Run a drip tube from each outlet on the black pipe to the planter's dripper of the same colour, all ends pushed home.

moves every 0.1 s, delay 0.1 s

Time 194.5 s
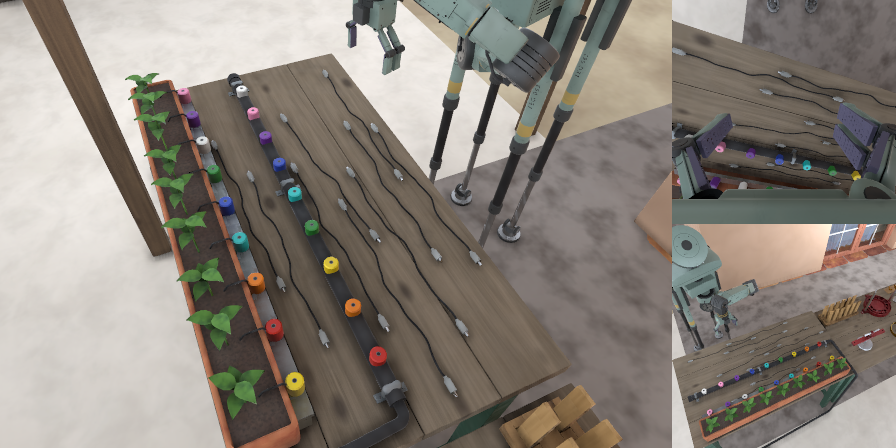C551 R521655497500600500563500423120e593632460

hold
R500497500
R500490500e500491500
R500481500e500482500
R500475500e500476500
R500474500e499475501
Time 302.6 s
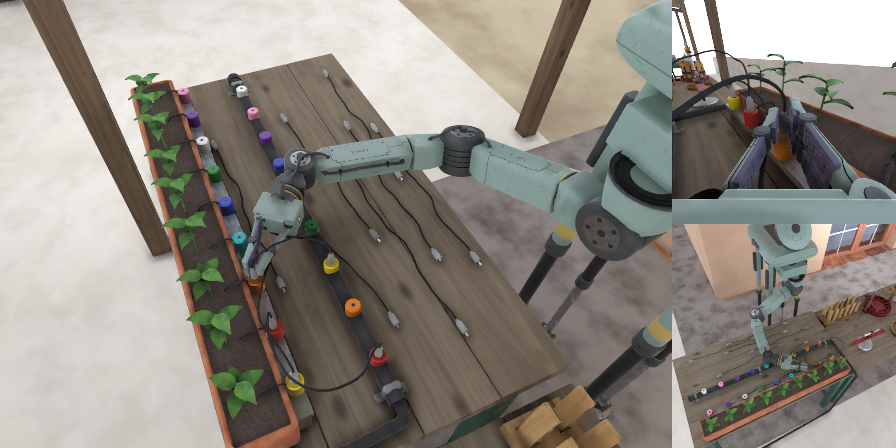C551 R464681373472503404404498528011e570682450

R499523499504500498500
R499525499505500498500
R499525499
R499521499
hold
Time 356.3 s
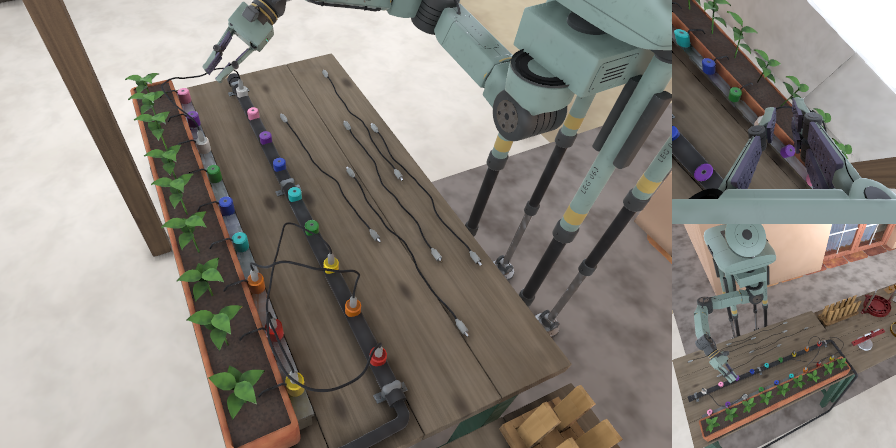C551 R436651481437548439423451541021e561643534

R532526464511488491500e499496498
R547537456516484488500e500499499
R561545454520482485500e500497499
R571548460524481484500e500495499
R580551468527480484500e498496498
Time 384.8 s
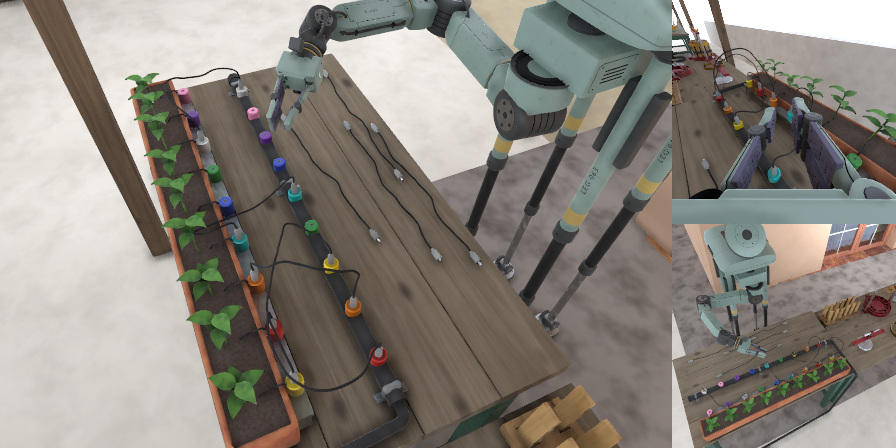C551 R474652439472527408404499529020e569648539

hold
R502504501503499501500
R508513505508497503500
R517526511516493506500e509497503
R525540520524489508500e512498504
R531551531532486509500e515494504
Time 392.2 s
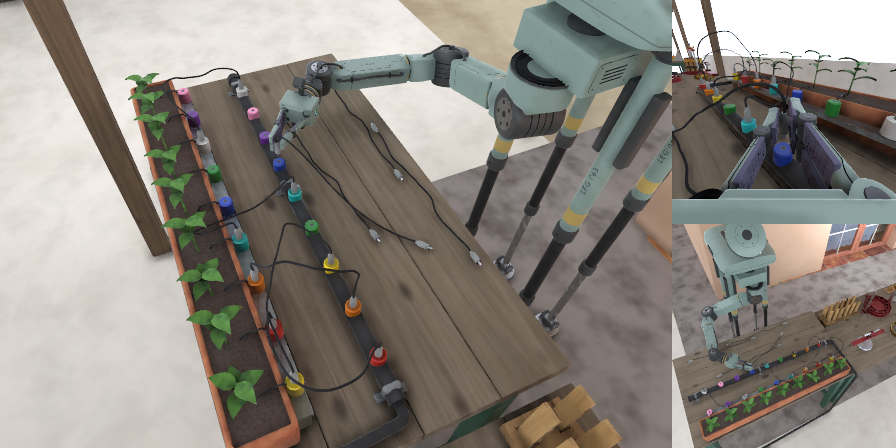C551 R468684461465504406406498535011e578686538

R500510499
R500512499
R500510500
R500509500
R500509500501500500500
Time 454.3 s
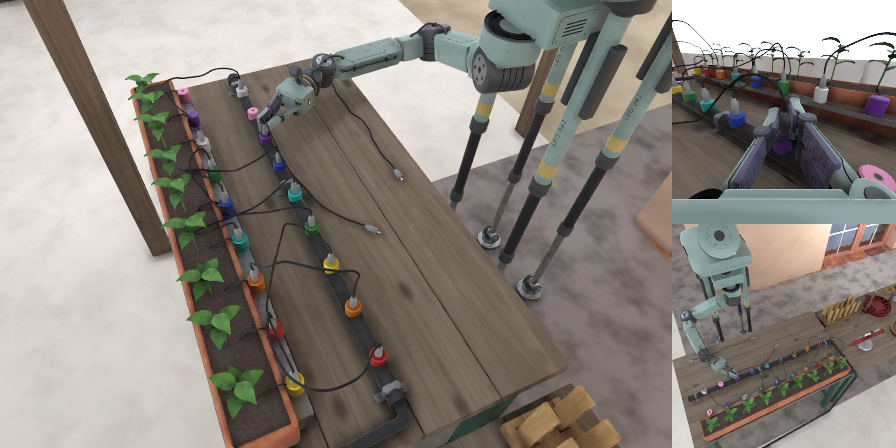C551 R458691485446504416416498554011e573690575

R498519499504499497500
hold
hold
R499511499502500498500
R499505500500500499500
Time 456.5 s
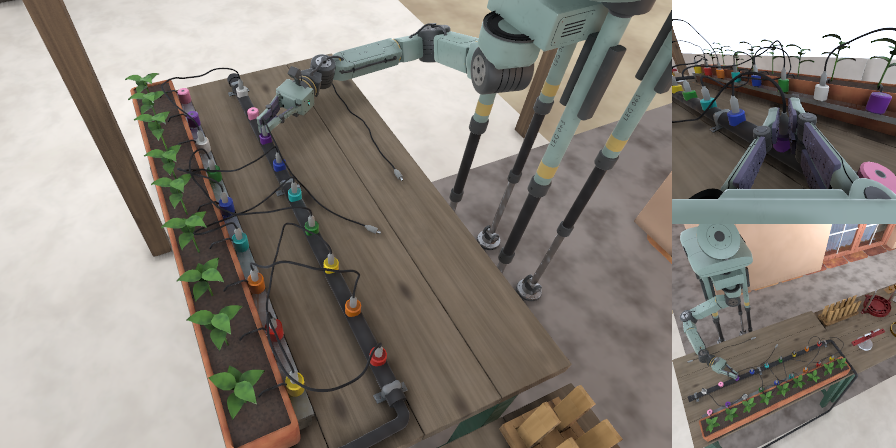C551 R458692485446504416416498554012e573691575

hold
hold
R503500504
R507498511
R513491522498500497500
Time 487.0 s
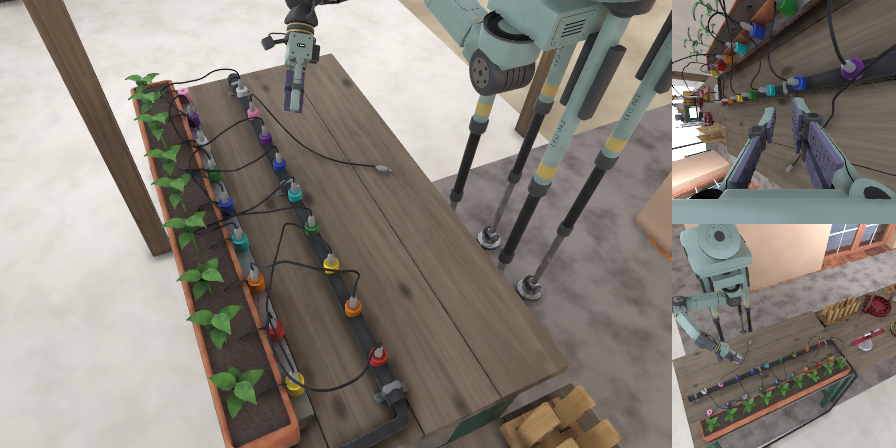C551 R479672476494569428481570569021e555639572

R544510458516503480500e468494477
R544510462518505482500e468494475
R543509468520507485500e469493473
R540508474520508488500e471494473
R538508478521509492500e473494473
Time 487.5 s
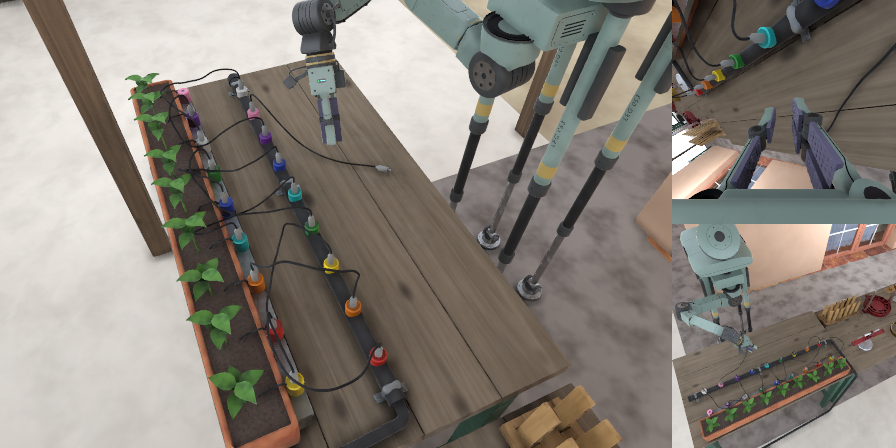C551 R500677455516586451507548587021e540635561

R535507482520510495500e475494472
R532505485519511498500e477494472
R528504489517511500500e480495473
R523503492514510502500e484496476
R520502493513510503500e485496477
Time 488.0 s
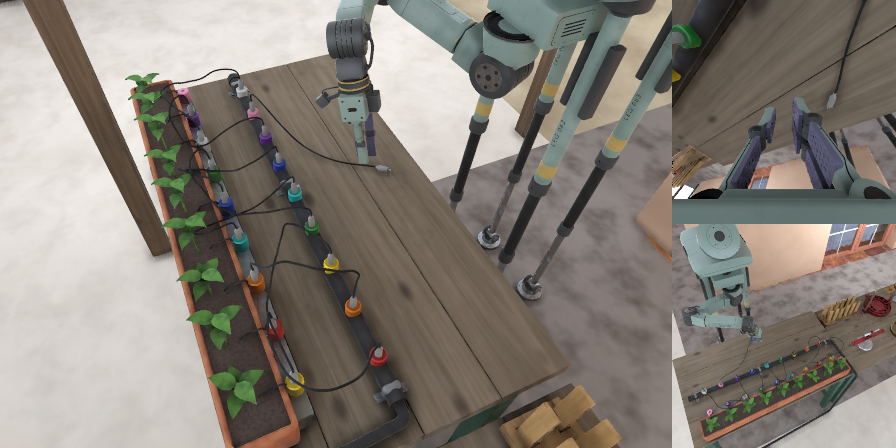C551 R518680446516597480526516595021e527632546

R516501494510510504500e488496479
R514501495509509505500e489497482
R510501497507507505500e492497485
R508500498505505504500e494498488
R506500498503504503500e496499492
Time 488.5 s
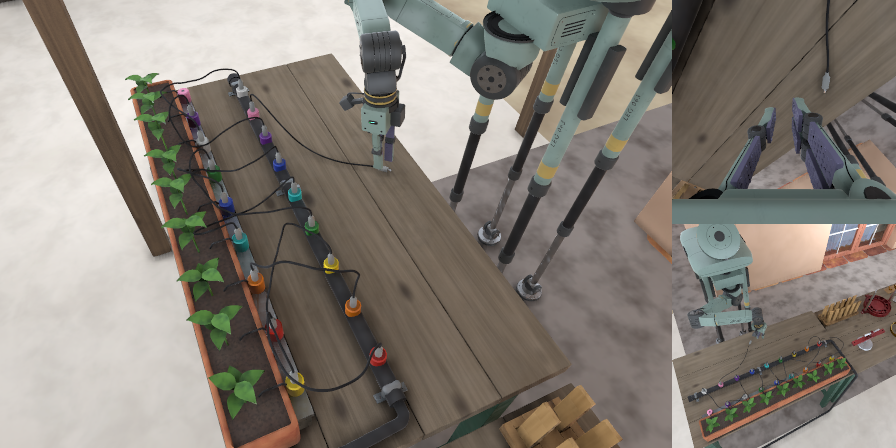C551 R526681444507600495541501591021e521630536

hold
hold
hold
B498497500
B494490500
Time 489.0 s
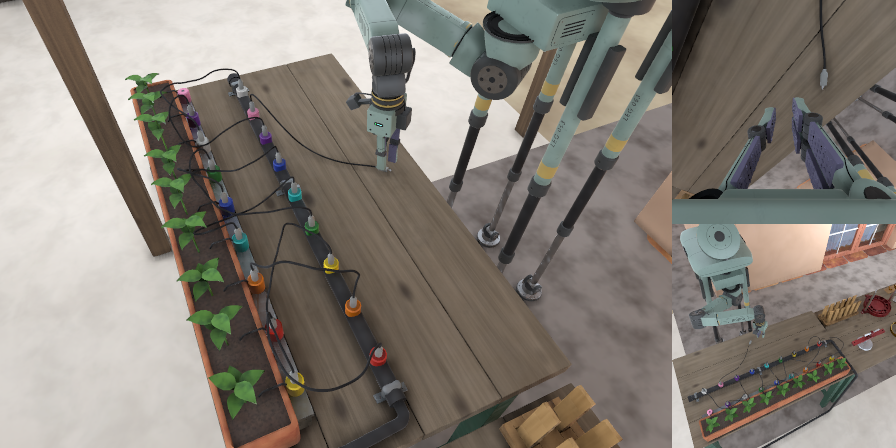C551 R527681443504600498544500590021e520630534

B488480500
B483472500
B481468500
B482469500
B486476500
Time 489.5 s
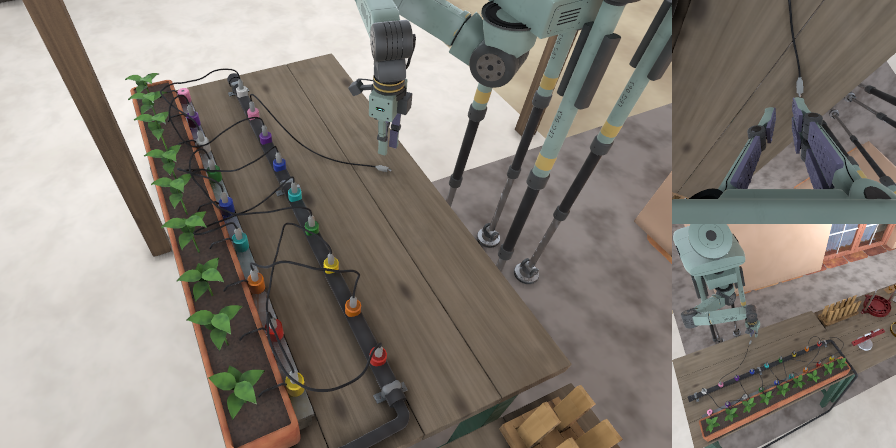C551 R529681457504600498544500590021e522630546

R500500499 B492486500
hold
hold
hold
hold
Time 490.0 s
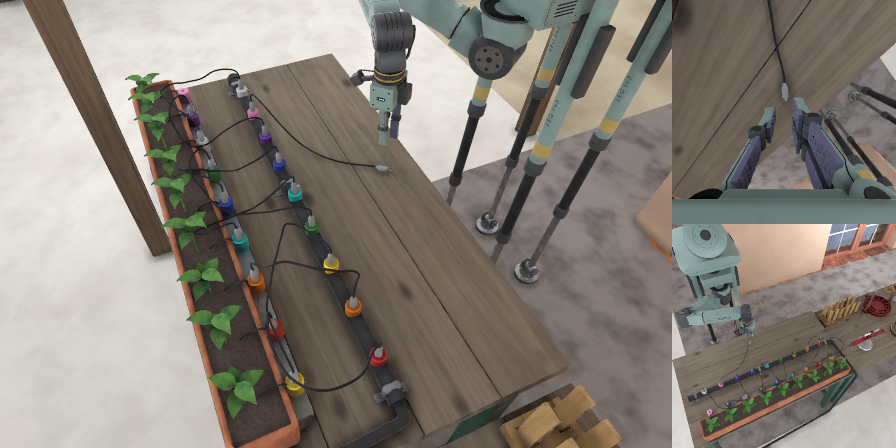C551 R530681463504600498544500590021e523630554

hold
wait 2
R499504500
R498509501
R497519502500499500500
R495527503500497500500
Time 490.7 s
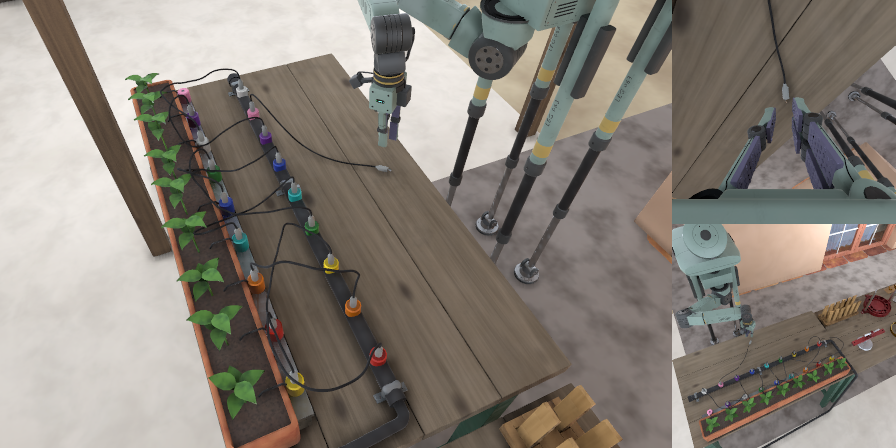C551 R529683463504600498544500590021e522630554

R494534504500495500500
R494537503500493500500
R496536503500495500500
R498531502500497500500
R499522501
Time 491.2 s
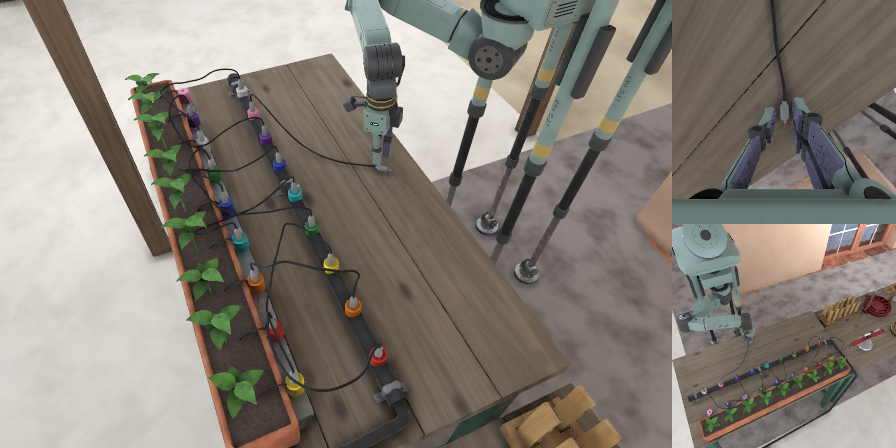C551 R527699464505600498537500593021e521639556

R500512500e498509500
R500506500
R500503500
R500501500
hold
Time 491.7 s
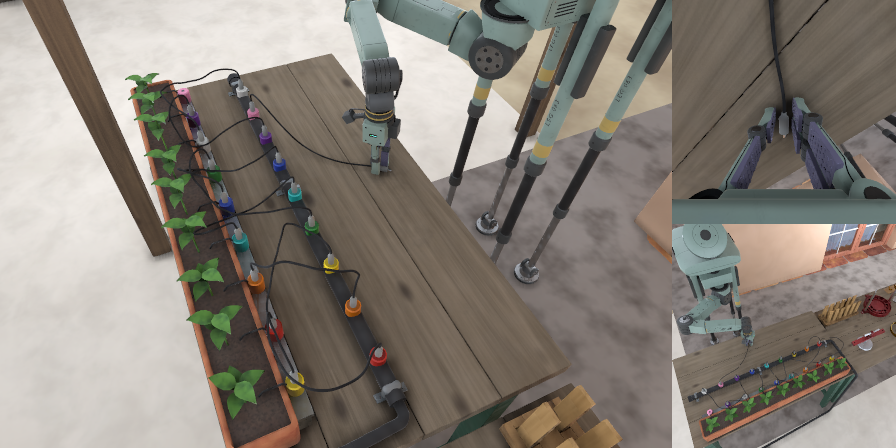C551 R527706465504600499536500593021e520643556

hold
R500501500500500500479
hold
hold
hold
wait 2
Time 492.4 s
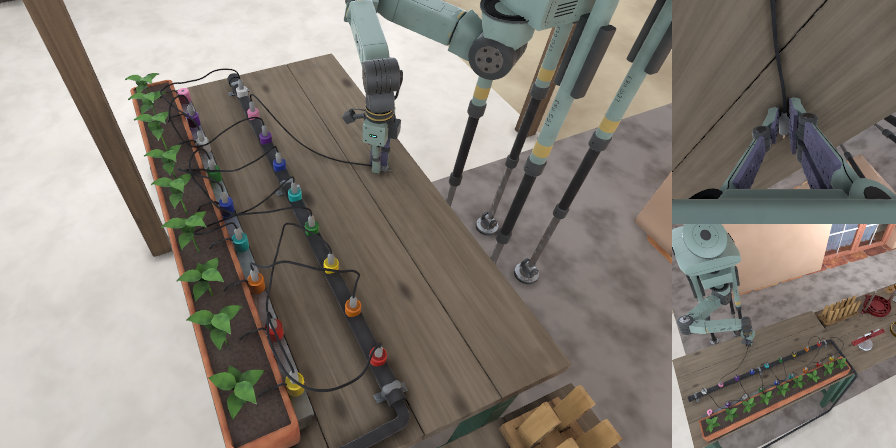C551 R527706465504600499536500593012e520642556

hold
hold
hold
hold
R499496500
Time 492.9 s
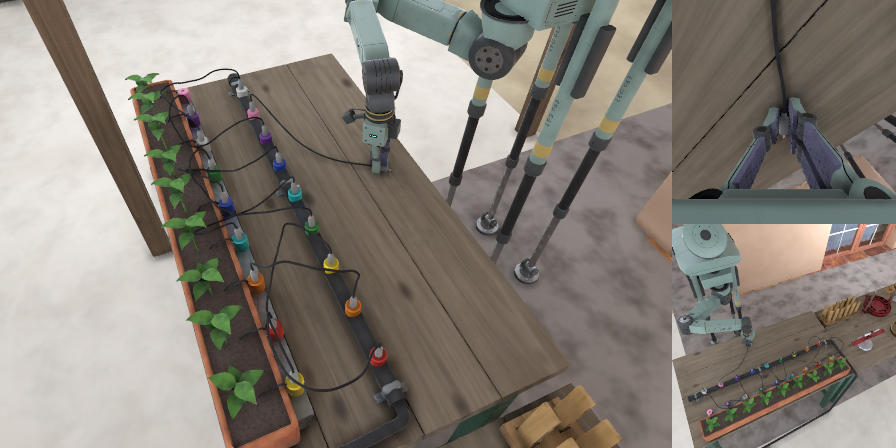C551 R527706465504600499536500593011e520642556

R498488501
R491476505
R480464511
R467458517
R458457521
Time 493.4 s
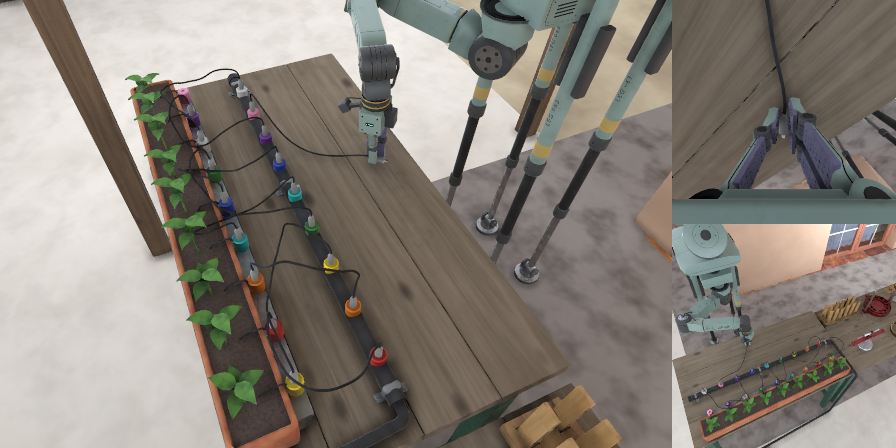C551 R523697467504600498536500593011e522639558

R452461525500498500500
R447463528500496501500e507497509
R445467529498492502500e505500507
R444470529497488504500e507494507
R443472529495484506500e510487507
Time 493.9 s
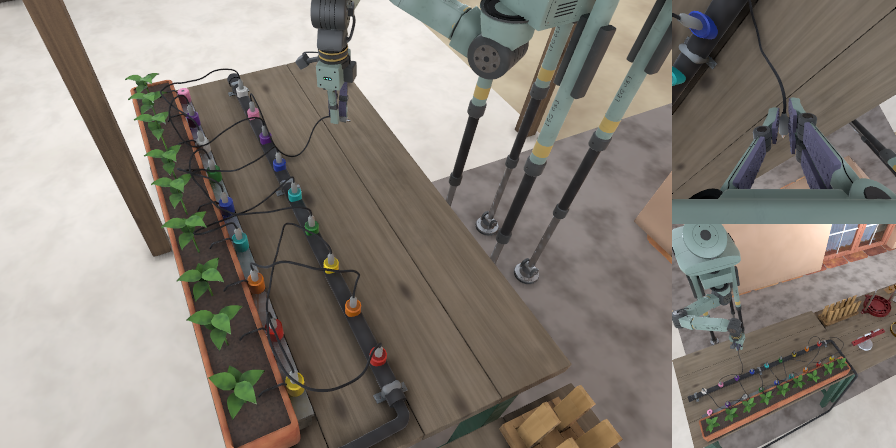C551 R498677479504600497530502595011e527635564

R442473529494482508500e508491506
R441475530493480510500e504502506
R440476530492478512500
R441478529492477513500
R440478530493477515500
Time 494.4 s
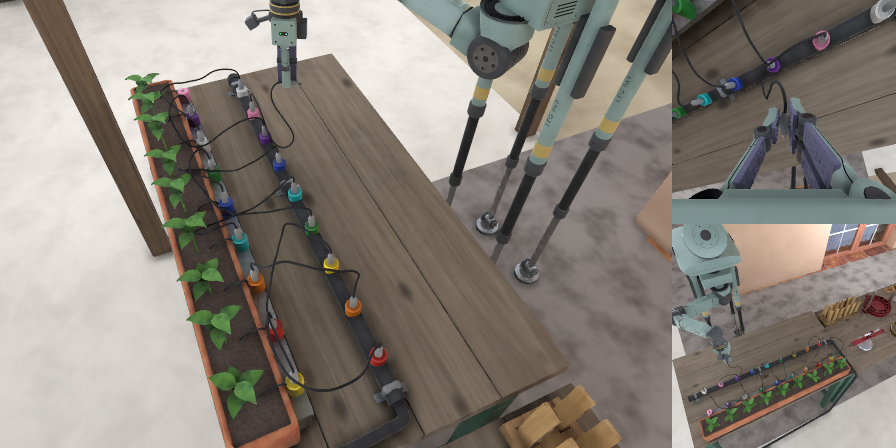C551 R469663494494599485497515599011e529634567

R439479530493477517500
R439481530493477518500
R438482530494477519500
R438483530494478520500
R441484528495480520500
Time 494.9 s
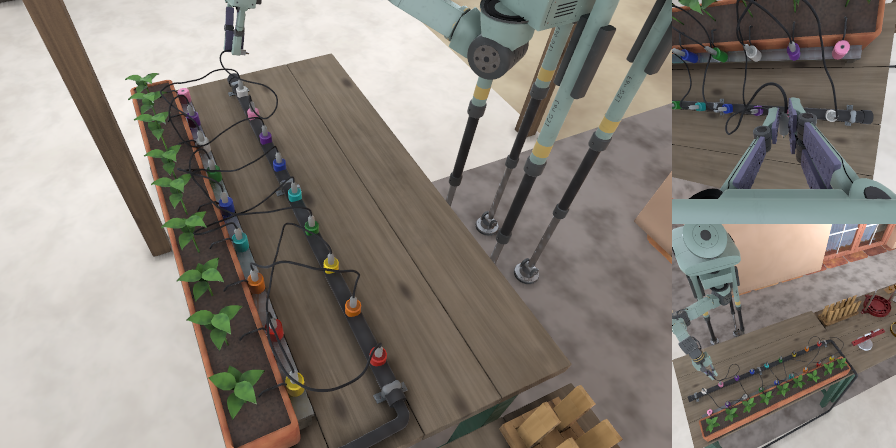C551 R439652510478592467453520586011e526637563

R447487525496484519500
R455490521498488516500
R467494515499492512500
R479497509499496507500
R489498504500499504500
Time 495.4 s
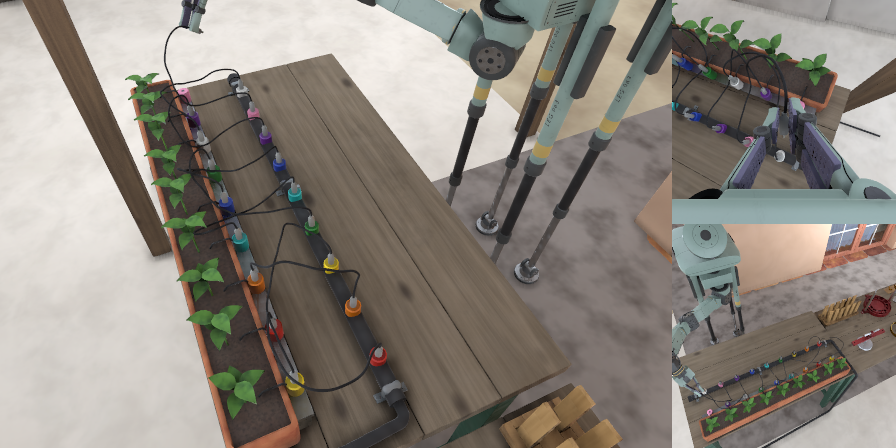C551 R416646522466581453429510569011e518634548

hold
hold
hold
hold
hold
R500501499
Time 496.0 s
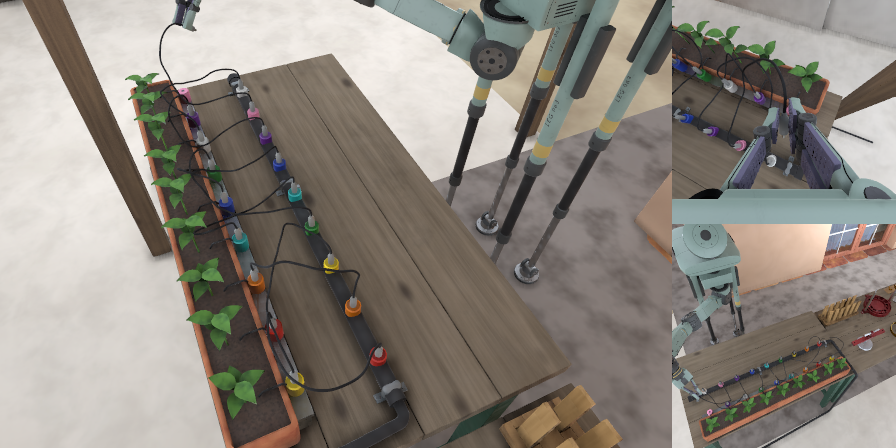C551 R412646523463580452427507568011e517632544

hold
R500500499
hold
hold
hold
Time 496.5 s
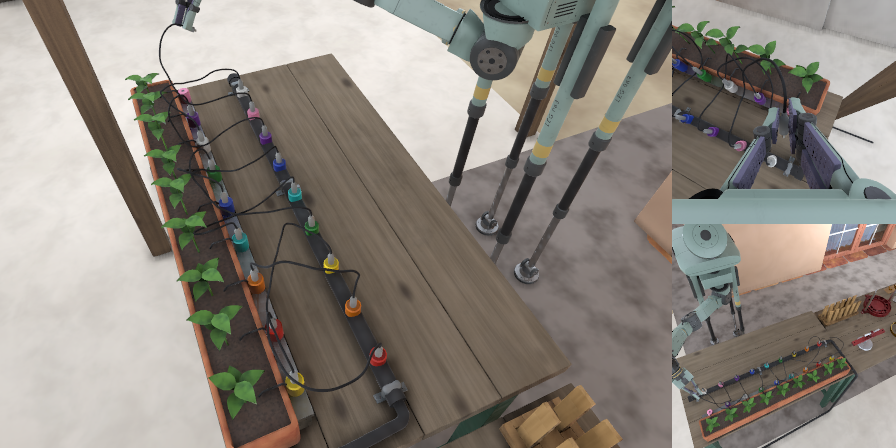C551 R412646523463580452427507568011e517633545

R498502499499499501500
R493508497497497503500
R487516494494495506500
R481524491490493510500e498522508
R479530490486493514500e501533522
R481532489482494516500e505542531
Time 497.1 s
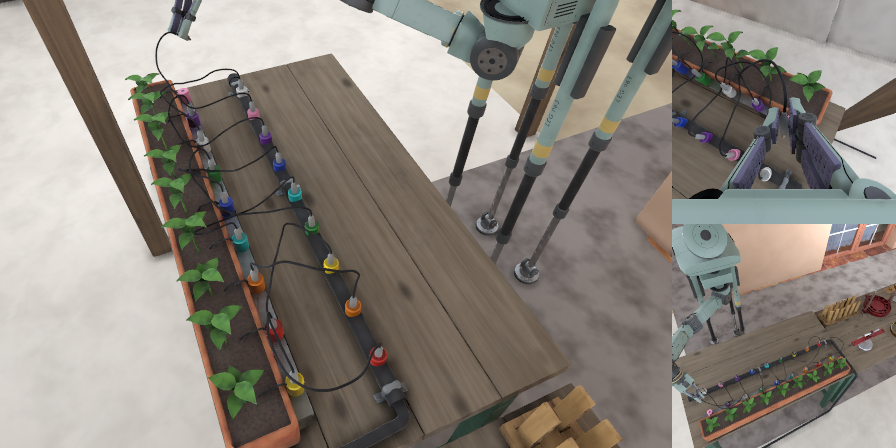C551 R407651520460573444422506562011e516637545

R486529489481497516500e511546537
R491527491481500516500e518548540
R496524494481503516500e522547540
R500521497482505516500e523547535
R503520500483507516500e525545531
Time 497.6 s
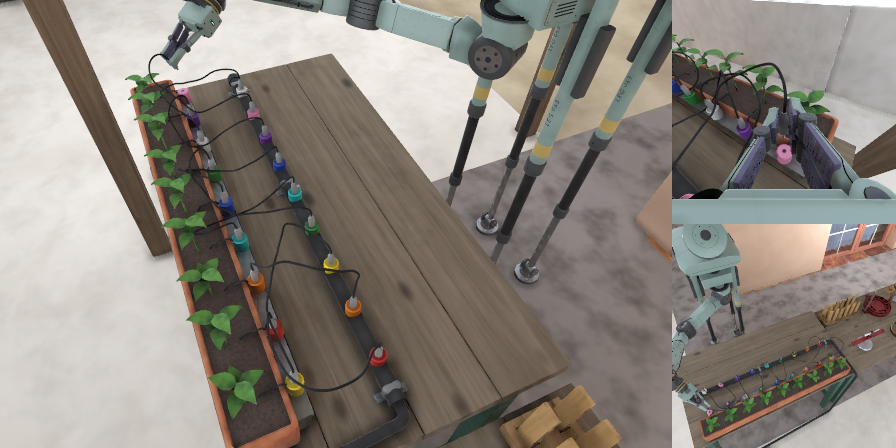C551 R401666515447539425419502558011e522659562

R504517502486508514500e525540524
R505515504488508512500e523534518
R505513504491507509500e517530511
R503508504494505506500e512520506
R502504502
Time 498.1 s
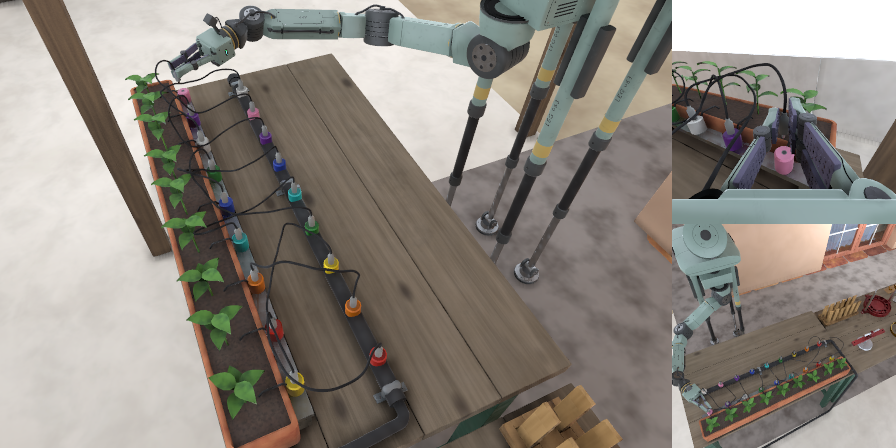C551 R402674516433509427426499568011e533678573

hold
R500500501500500500500
hold
R500500500
hold
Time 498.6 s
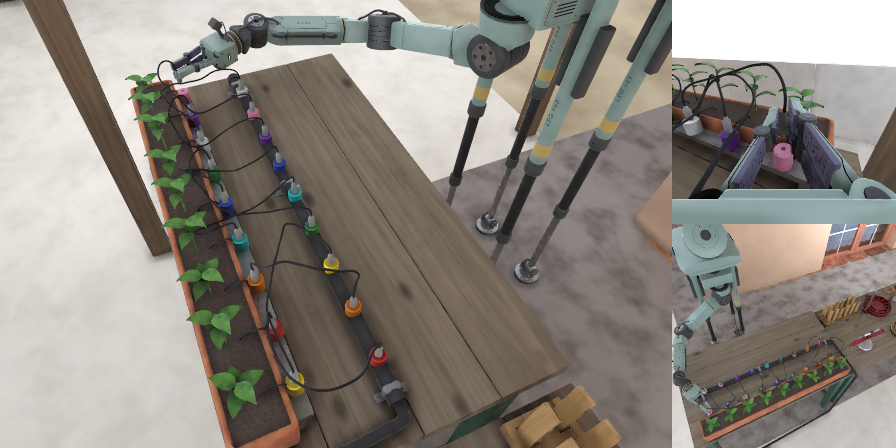C551 R403675517430504429429499570011e535681574

R500503500
R501508501
R501511501
R500511500
R499509500
R500510499501500500500
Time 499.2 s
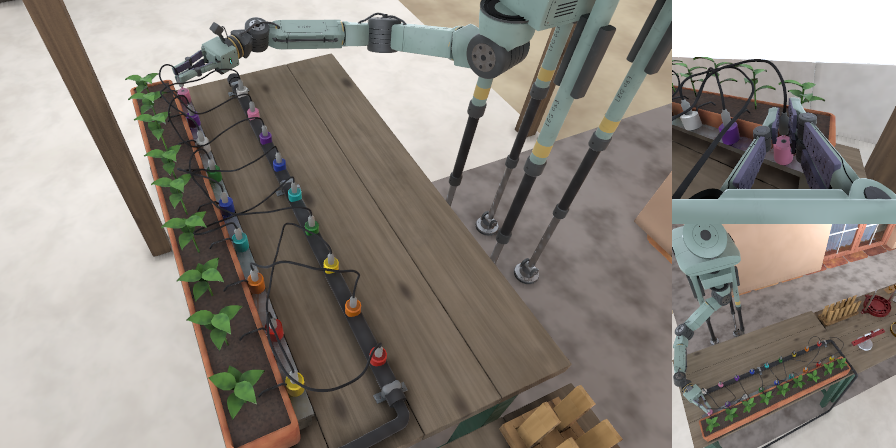C551 R403679517430504429429499570011e535683573

R500512500501500499500
R499516499502500498500
R499521499503500497500
R499526499
R499529499503500496500
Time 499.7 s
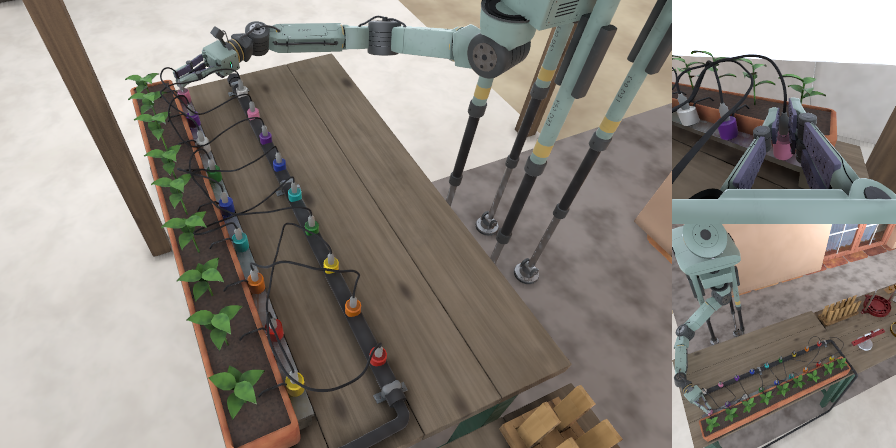C551 R403681517430504429429498570011e535685572

R498530498
R498530498504499494500
hold
hold
R499516499502500497500
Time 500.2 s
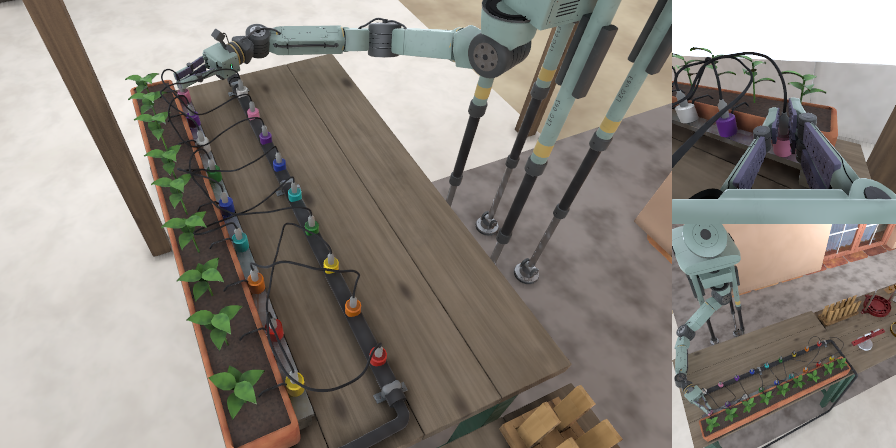C551 R403683517430503429429498570011e535686572

R500506499501500498500
R500501500500499499500
R500498500
hold
hold
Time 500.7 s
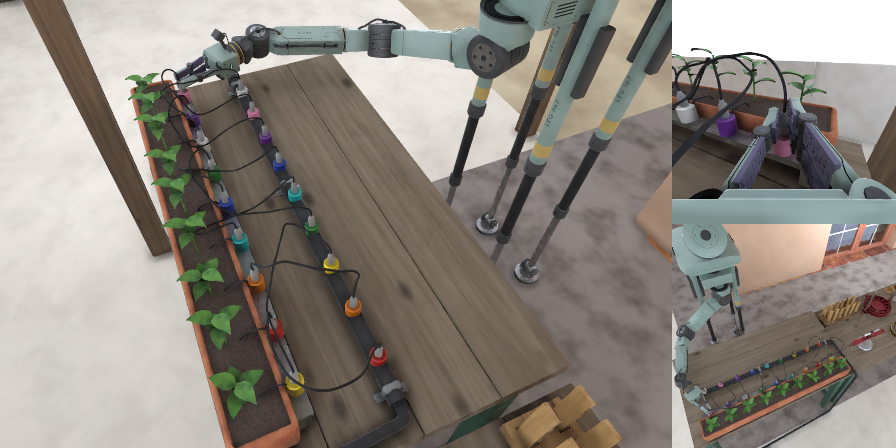C551 R403683517430504429429498570011e536686572

R500498500500500500510
R500498500500500500509
hold
hold
R501500500
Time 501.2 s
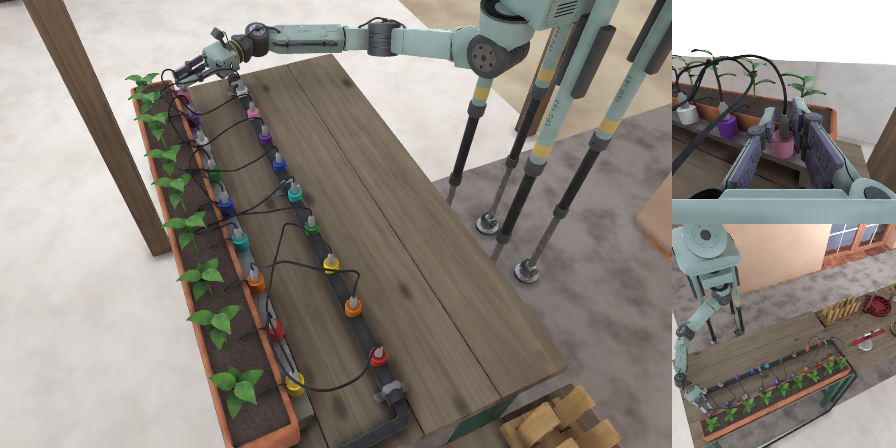C551 R403682517430504429429498570020e535686572

R504499504
R508497508
R512485513
R514471513
R512457513
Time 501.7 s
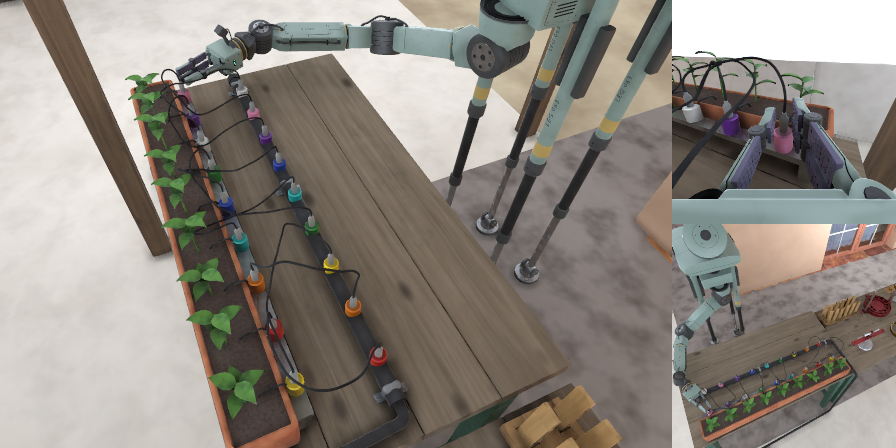C551 R406680520430504429429498570021e538685576

R509453509
R508453508e506468513
R510459509
R510474510
R509487509
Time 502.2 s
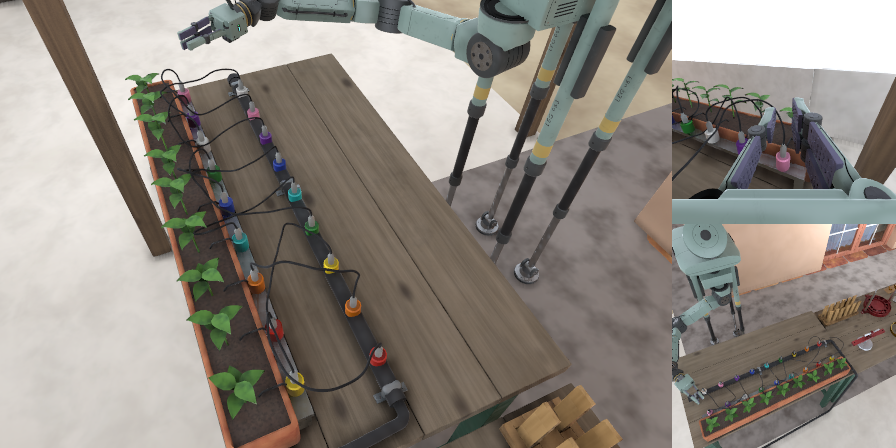C551 R411658525430504429429498570020e542671583

R505497505
hold
hold
hold
R500500500
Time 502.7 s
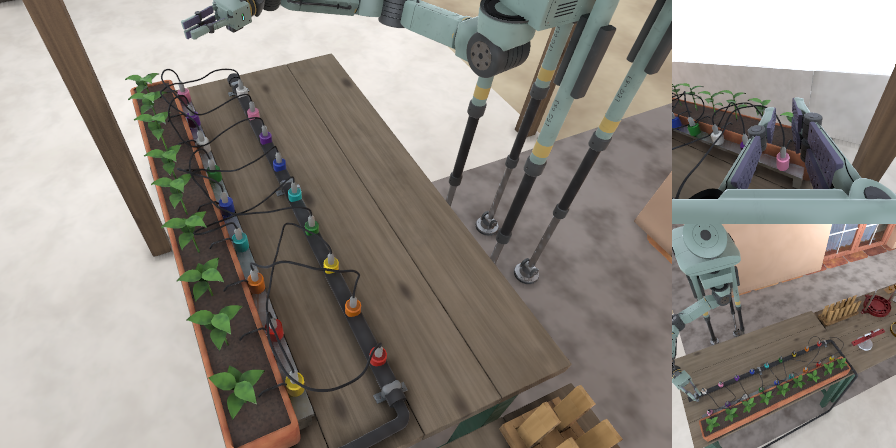C551 R414654528430504429429498570021e544669585

hold
hold
hold
hold
hold
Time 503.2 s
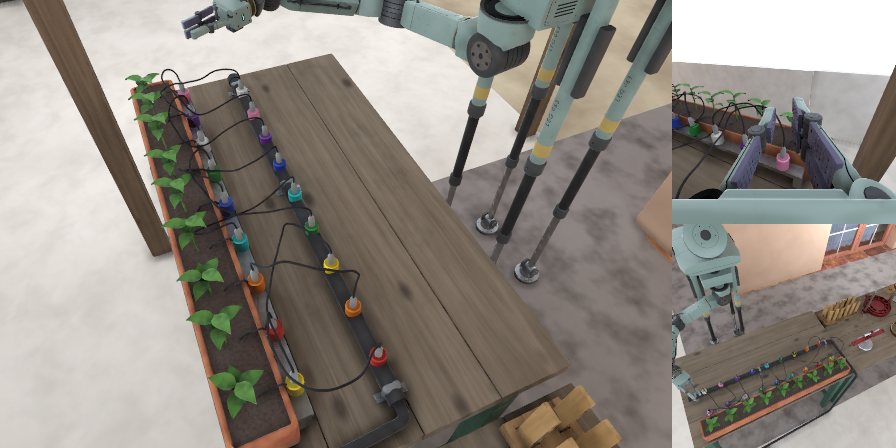C551 R414654528430504429429498570021e544669585

done
